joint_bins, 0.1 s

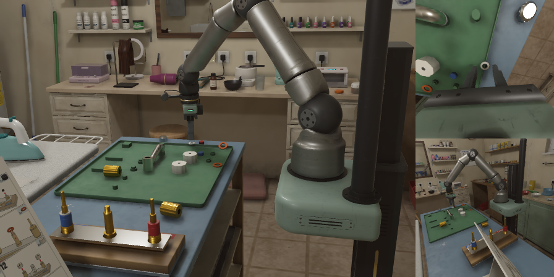R joints 34 35 4 102 -3 44 -48, 486 -269 48, 0 0 -100, 33 -95 0, 36. Torso joints 525. Base. Camera 48 1176 538, 24 -92 -32, -97 -24 -3

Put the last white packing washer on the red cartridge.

128 130 128 129 128 125 128 82 128 128 128 128
